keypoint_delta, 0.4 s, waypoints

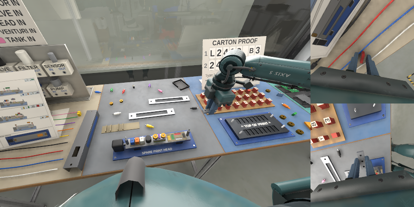R 231 379 345, 0 100 0, 16 0 -99, 17. L -750 483 118, 1 100 -1, 67 -1 -74, 24. Base. Head -8 45. Camera 1305, 0 71 71, 100 0 0

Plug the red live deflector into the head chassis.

R500500500503500483497500517 L500501499483500519515499483 B500500500
